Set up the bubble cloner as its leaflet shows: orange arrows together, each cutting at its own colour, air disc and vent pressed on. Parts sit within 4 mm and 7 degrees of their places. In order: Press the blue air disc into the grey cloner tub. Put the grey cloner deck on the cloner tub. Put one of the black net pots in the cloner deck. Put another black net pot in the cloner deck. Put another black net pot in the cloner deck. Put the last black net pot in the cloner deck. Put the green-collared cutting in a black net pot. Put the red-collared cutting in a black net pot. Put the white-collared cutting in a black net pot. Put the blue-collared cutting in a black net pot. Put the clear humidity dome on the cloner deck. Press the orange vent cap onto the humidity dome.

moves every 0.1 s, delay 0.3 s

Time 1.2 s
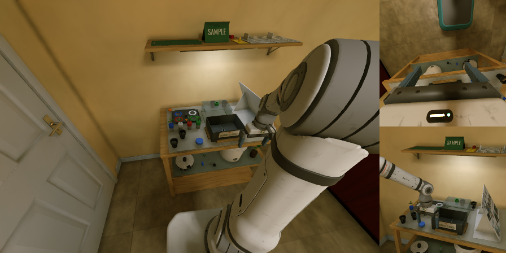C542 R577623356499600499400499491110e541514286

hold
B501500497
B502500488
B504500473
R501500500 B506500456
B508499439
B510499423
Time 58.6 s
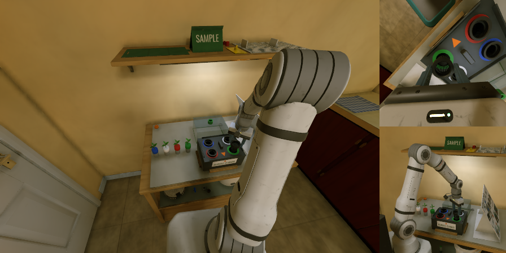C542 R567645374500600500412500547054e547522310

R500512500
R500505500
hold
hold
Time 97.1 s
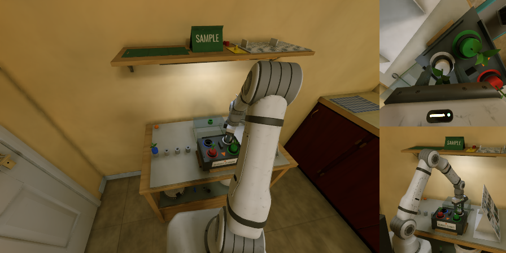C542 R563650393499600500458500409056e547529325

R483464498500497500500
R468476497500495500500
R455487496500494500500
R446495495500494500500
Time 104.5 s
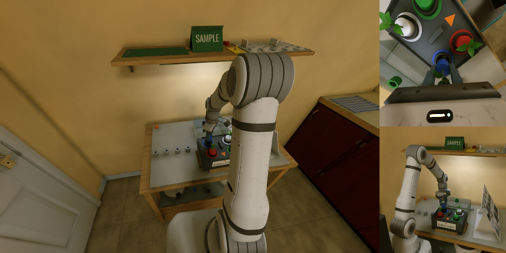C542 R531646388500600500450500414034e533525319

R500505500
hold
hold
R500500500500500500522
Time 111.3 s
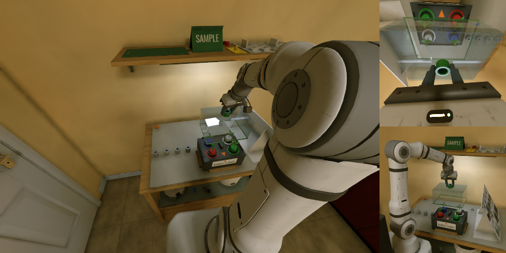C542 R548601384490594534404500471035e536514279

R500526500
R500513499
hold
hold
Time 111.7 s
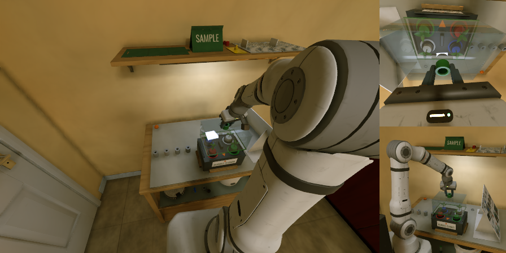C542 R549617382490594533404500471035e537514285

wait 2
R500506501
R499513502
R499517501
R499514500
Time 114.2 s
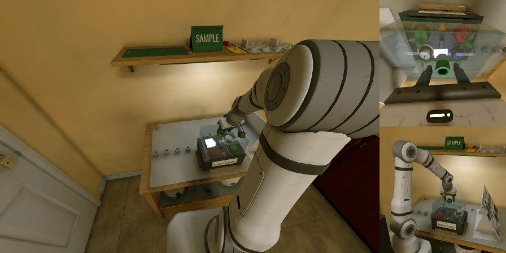C542 R548626383490594533404500472054e538515290

hold
R501495500
R501484500
R496474502
R485470508
R473475516
R461489524
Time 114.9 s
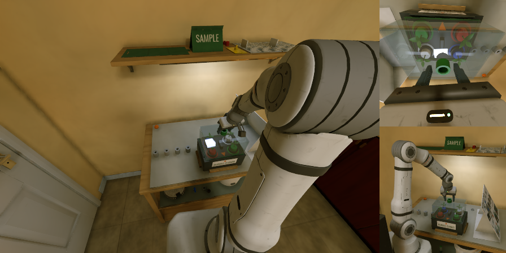C542 R549622383490594533404500471054e538514287

R454502528
R451510529
R452514529
R453516529
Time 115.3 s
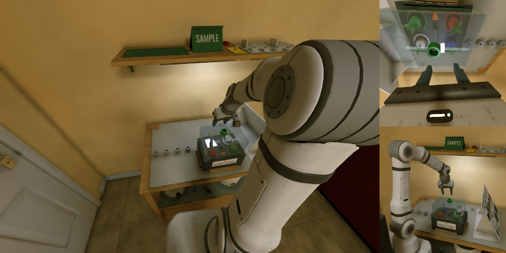C542 R537614390490594533404500472054e535515290

R454519529
R454520528
R454521527
R454522527
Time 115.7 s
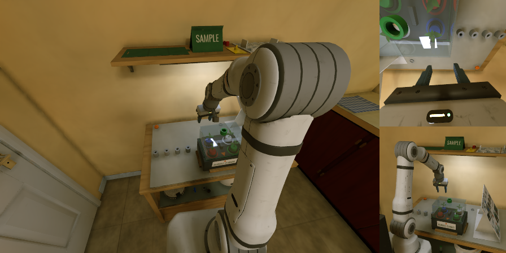C542 R518620402491594533404500472054e531519304

R455523528
R455523528
R456524527
R456525526
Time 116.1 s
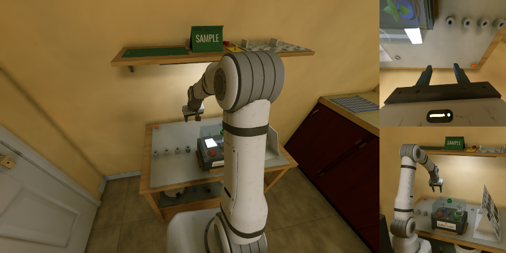C542 R500629413491594533404501472054e523525318

R456525526
R456525527
R456526527
R457527526
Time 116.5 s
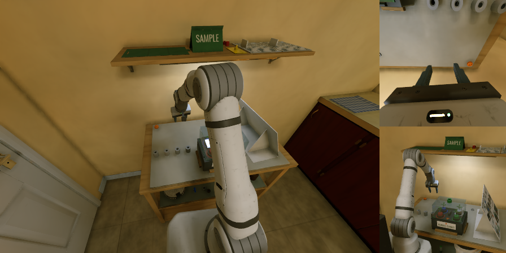C542 R483639424491594533404501472054e513536331

R458527526
R458527526
R458528526
R458529525
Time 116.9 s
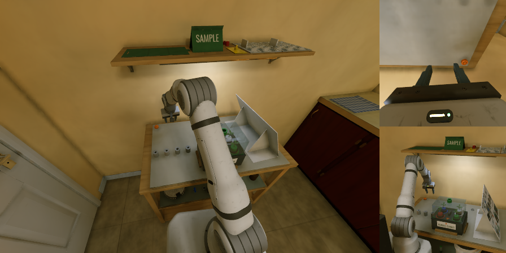C542 R466649435491594532404501472054e502550343

R458530525
R460531525
R464531522
R473527517501500501500
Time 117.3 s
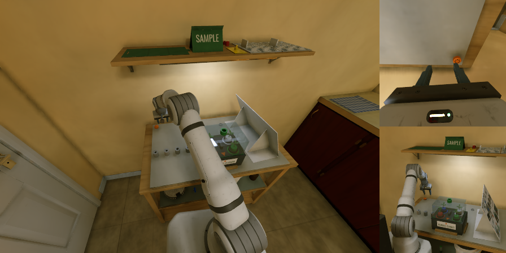C542 R447662447491594532404501472054e492570352

R483519511
R492509505
hold
hold
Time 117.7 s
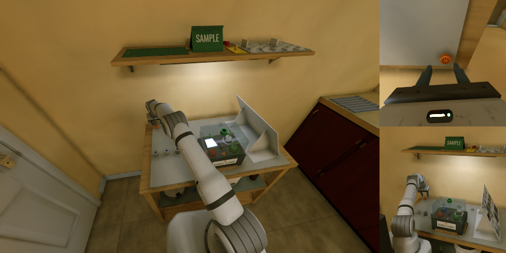C542 R436673454491594533404501472054e486592357

hold
R501506499500500500492
R501512498
R501515498
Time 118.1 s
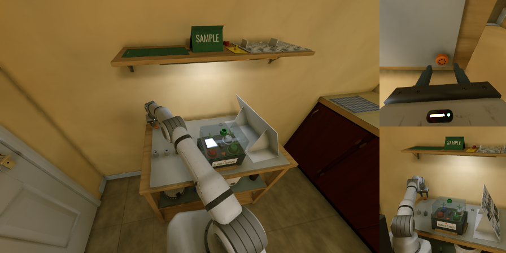C542 R435674454490594533404500472054e485594357

R500512500500500500492
R500506500
R500502500500500500492
hold
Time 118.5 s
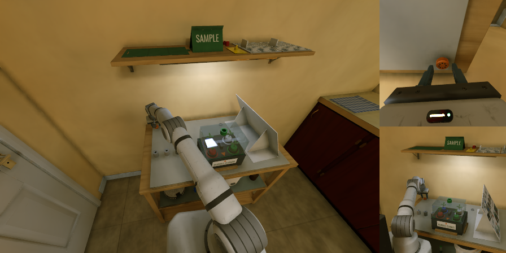C542 R435678454491594533404500472042e485596357

R500500500500500500492
hold
R501493499500500500490
R503481498
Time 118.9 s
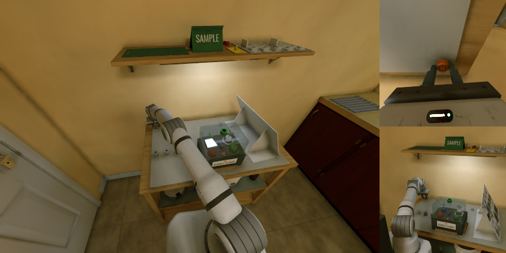C542 R435679454491594533404500472033e485596358

R510467494
R521458487
R531455481
R538457477
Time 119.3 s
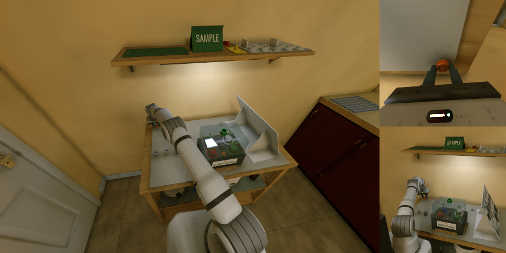C542 R436675453490594533404500472032e486589356

R541462475
R543466474
R544467473
R545469472
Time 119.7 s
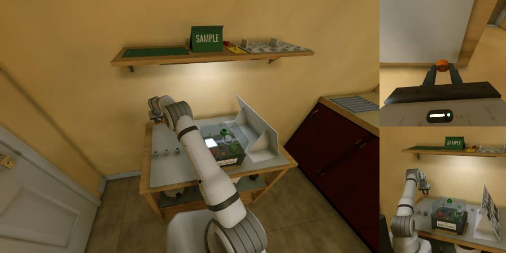C542 R448658446490594534404500472032e495563349

R545470472
R545472472
R546473472
R547474472
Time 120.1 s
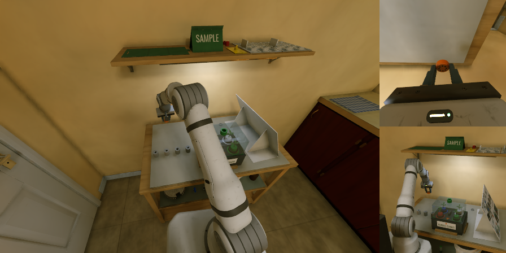C542 R465645435490594534404500472032e506544338

R547474472
R547475472
R547476471
R548477471
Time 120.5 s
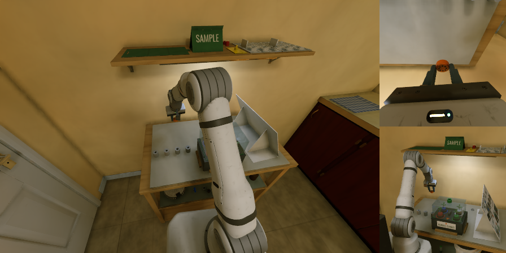C542 R486633422490594533404500472032e517531326

R548477471
R548478471
R548479471
R549479471
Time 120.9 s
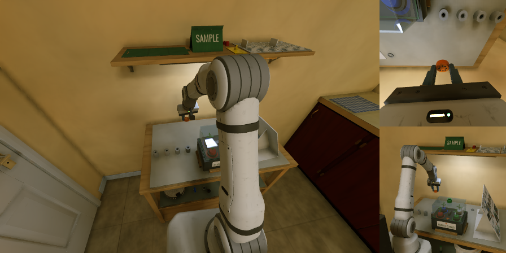C542 R502625411490594533404500472032e527522311

R549480471
R550481470
R550483470499500499500
R550485470
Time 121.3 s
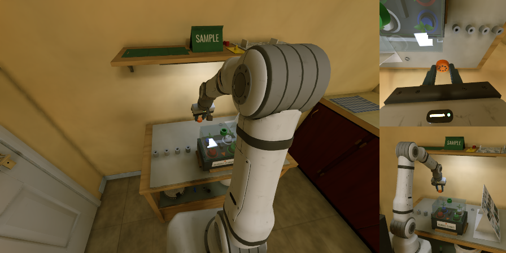C542 R521616399490594533404500472032e533516296

R545490473
R536496478
R523501487
R510502495
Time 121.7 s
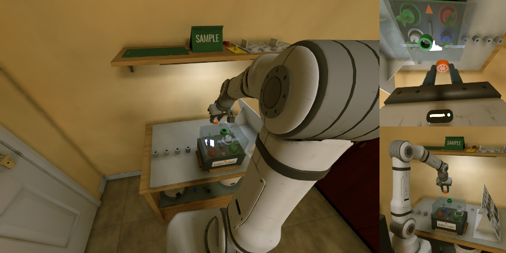C542 R541610387490594533404500471032e536514283

hold
hold
R500500500
R500501500
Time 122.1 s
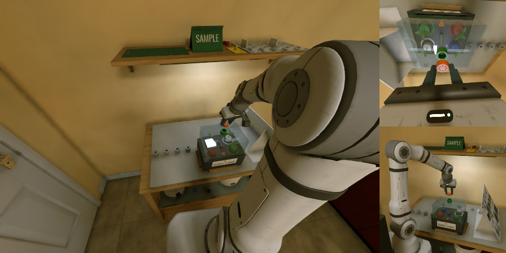C542 R549610382490594533404500471032e536514281

R500507501
R499514501
R499518501
R499518500
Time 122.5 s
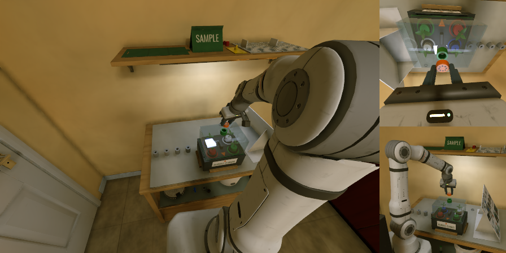C542 R549611382490594533404500471032e537514282

R500515500
R500512500
R500509501
R500508500
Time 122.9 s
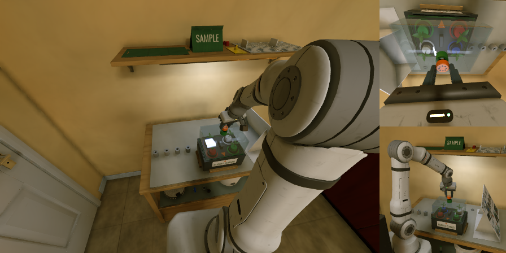C542 R548618382490594533404500471032e537514285

R500510501
R500513501
hold
R499512501
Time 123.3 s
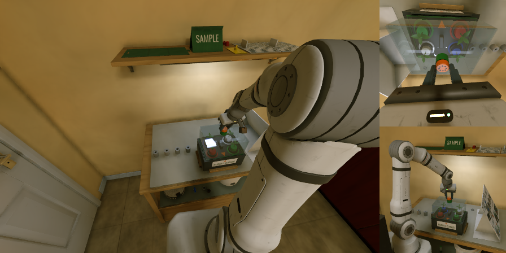C542 R548619383490594534404500472032e538514287

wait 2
R499509501
R500506500
R500503500
R500500500
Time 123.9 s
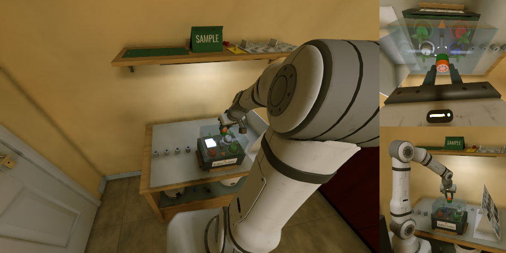C542 R548619383490594534404500472032e538514287

R500499500
R500498500
R500499500
R500500500
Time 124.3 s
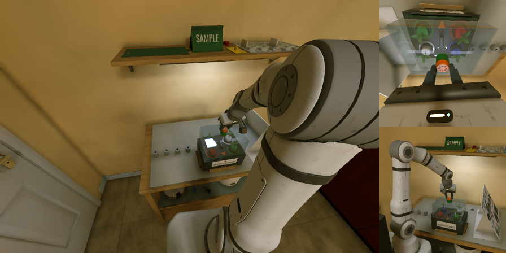C542 R548619383490594533404500472032e538514286

hold
hold
R500500500500500500515
hold
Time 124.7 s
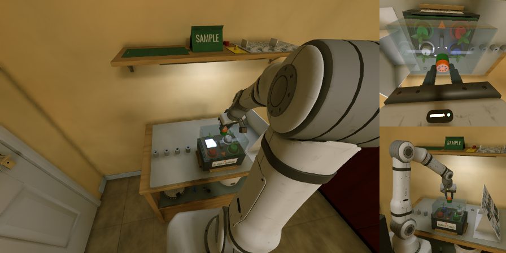C542 R548619383490594533404500472032e538514286

hold
hold
hold
hold
hold
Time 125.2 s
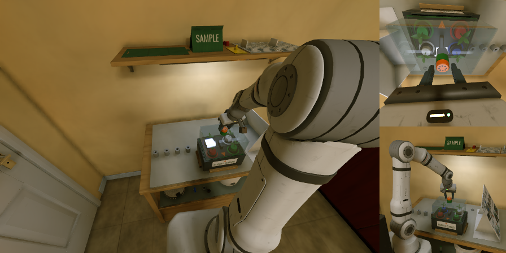C542 R548619383490594533404500472047e538514286

hold
R500493499
R500482499
R500468494
R499457485
R498460477
R497475472
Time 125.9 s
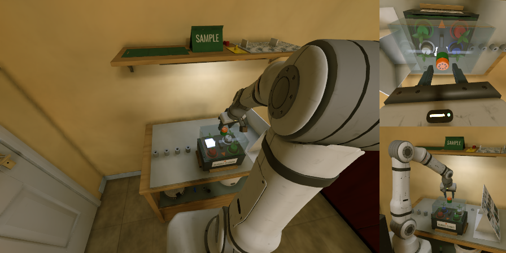C542 R548615382490594533404500472047e537514282

R498491477
hold
R500500497
hold
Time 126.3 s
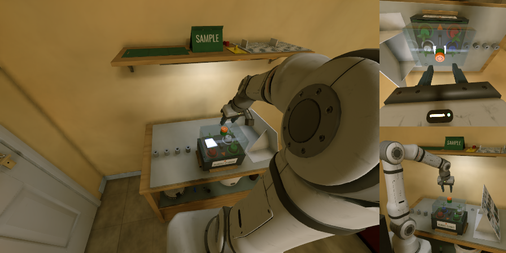C542 R547602373490594533404500472047e534513268

hold
hold
hold
hold
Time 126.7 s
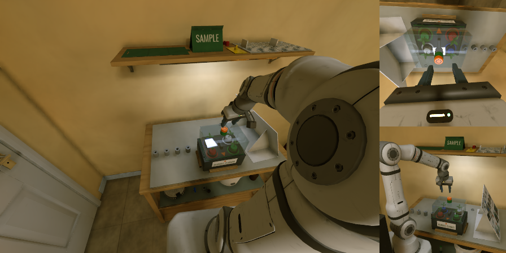C542 R547602372490594533404500472047e533513267

hold
hold
hold
hold
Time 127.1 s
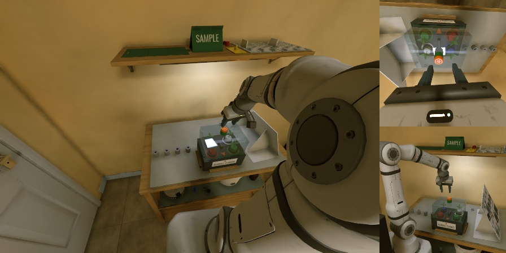C542 R547602372490594533404500471047e533513267

hold
hold
hold
hold
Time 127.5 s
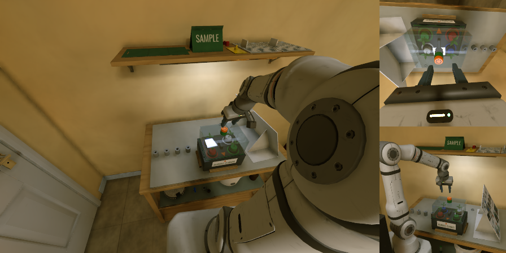C542 R547602372490594533404500471047e533513267

done
